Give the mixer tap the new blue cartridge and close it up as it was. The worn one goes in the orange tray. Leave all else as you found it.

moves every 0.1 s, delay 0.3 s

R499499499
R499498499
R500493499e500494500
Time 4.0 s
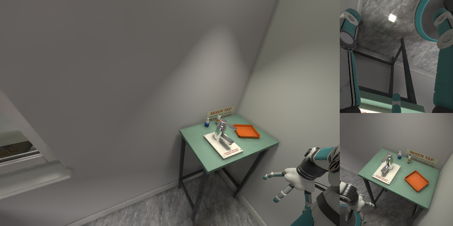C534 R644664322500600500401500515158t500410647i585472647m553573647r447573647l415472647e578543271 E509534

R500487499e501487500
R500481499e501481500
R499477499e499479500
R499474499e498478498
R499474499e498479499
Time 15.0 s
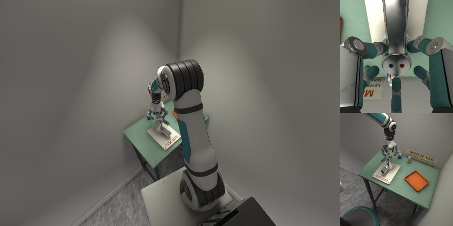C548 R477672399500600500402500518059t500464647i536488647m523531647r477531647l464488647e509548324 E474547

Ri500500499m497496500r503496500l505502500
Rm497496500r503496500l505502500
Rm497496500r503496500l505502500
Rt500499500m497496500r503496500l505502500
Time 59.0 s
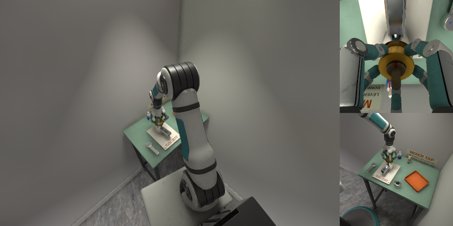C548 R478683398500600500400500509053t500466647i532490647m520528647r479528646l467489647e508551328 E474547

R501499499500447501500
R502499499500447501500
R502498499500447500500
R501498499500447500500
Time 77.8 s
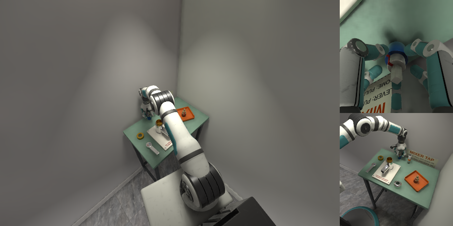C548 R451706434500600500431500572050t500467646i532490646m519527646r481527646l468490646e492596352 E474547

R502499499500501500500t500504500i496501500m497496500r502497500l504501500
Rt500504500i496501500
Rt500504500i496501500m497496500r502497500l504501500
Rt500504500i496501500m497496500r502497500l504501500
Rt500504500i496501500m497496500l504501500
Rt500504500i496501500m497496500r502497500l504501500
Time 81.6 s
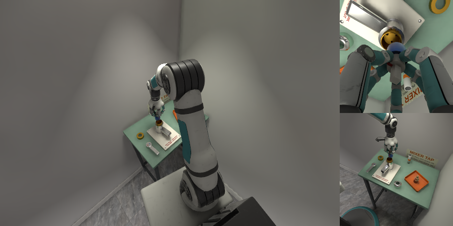C548 R477668399500600500457500590024t500479646i519494646m511516646r488516645l481494646e510547323 E474547

hold
hold
R501500499
R501502500
R501507500
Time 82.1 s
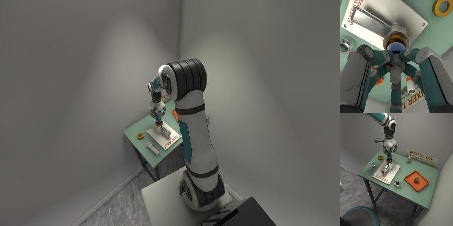C548 R478669398500600500458500591024t500479646i519494646m511516646r488516646l481494646e510546322 E474547

R501513499
R501516499
R501516499
R501515500
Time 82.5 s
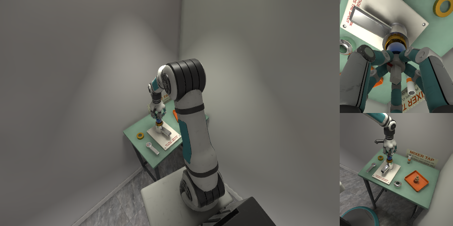C548 R478672398500600500458500591024t500479646i519494646m511516646r488516646l481494646e509547324 E474547

R501514500
R502511499
R501508499
hold
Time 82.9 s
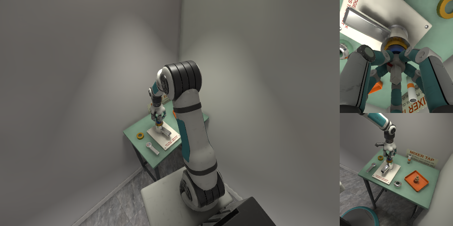C548 R478679398500600500458500591024t500479646i519494646m511516646r488516646l481494646e508550327 E474547

hold
R501500499500499500500t500511494i481505489m492486491r508489493l517504490
Rt500504498i493502497m497495497r503496498l506502497
Rt500499500i501500500m500501500r500501500l500500501
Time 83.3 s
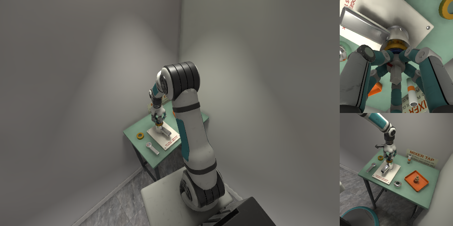C548 R478681398500600500458500591024t500479646i519494646m511516646r488516646l480494646e508551328 E474547

Rl499500500
Rt500499500m501500500r500500499
Ri501500500m501500500r500500499
Rt500497500i502499500m502502500r498502500l498499500
R502499499t500493500i508497500m505506500r495506500l493497500
R502495499t500489500i511496499m507509500r493510500l488496499
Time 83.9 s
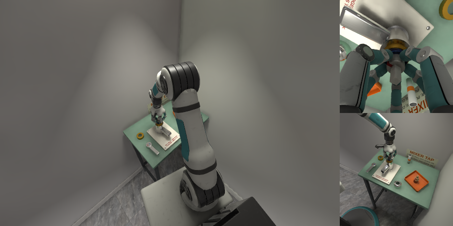C548 R478681398500600500457500590028t500477646i521494647m512518646r487518646l478493647e508551328 E474547

R501488499t500488501i512496500m508510501r493511501l488496500
R501476499t500488500i512496500m508510500r493510500l489496500
R501467499t500489500i511496500m508510500r493509500l490497500
R499465499500498500500t500493500i508497500r495507500
R494469497500495500500
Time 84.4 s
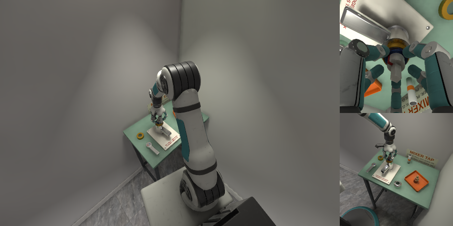C548 R478678398500600500457500590052t500465647i532490646m519527646r480527646l467489646e509549325 E474547

R481479494500489500500
R468488490500482500500
R457495486499476500500
R452498484500472500500
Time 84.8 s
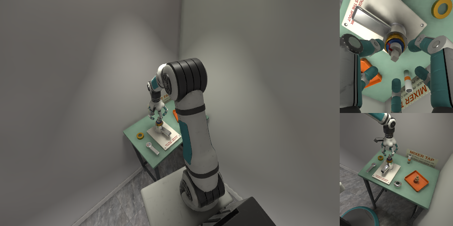C548 R475665397500600500452500588071t500456647i541487646m525535646r475535646l459487646e509545319 E474547

R452501483500471500500
R455505484500471501500
R462515487500473501500
R470525490500474501500
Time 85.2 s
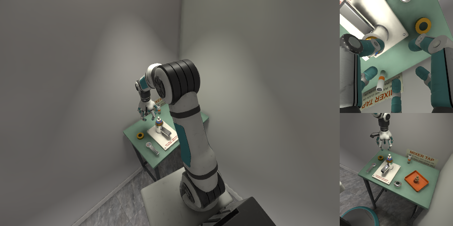C548 R459663392501600500427500569071t500456647i541487646m526535646r474535646l459487646e504546318 E474547

R479537492500473500500
R487545495500472501500
R495550497500471501500
R500551499500471501500
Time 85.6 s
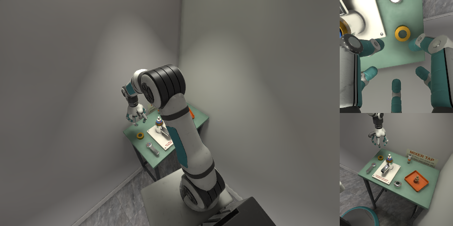C548 R441671386501600500404501528071t500456647i541487646m526535646r474535646l459487646e493552321 E474547

R502552499500473500500
R502551499500477500500
R502543499500485501500
R502533499501494501500
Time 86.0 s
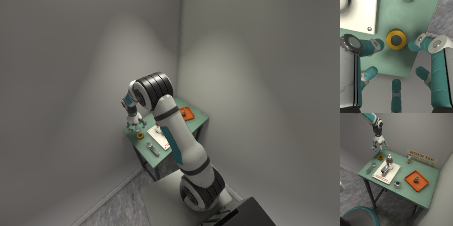C548 R438690385500600500400500491071t500456647i541487646m526535646r474535646l459487646e488560327 E474547

R502518499
hold
hold
hold
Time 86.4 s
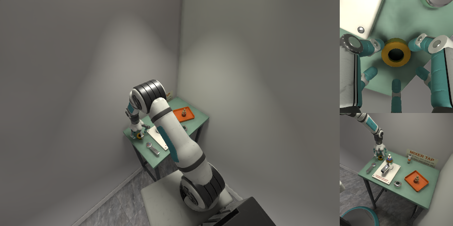C548 R438710385500600500405500468071t500456647i541487646m526535646r474535646l459487646e482571333 E474547

R502508501
R502515501
R502515500
R501509500
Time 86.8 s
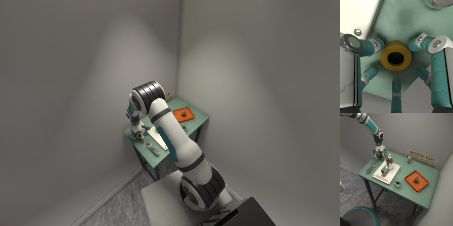C548 R438711385500600500405500468071t500456647i541487646m526535646r474535646l459487646e482572333 E474547

R502505499
hold
hold
hold
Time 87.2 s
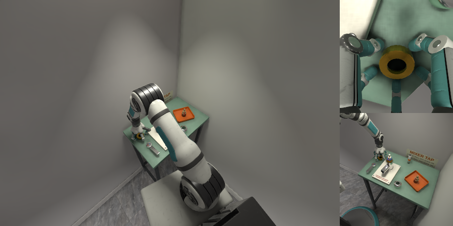C548 R438717385500600500405500468071t500456647i541487646m526535646r474535646l459487646e480576335 E474547

Rt500502500i499500500m499499500r501499500l501500500
Rt500505500i496501500m498496500r502496500l504501500
Rt500505500
Rt500505500i496501500m498497500r502497500l504501500
Rt500505500i496501500m497497500r503497500l504501500
Rt500505500i496501500m497497500r503497500l504501500
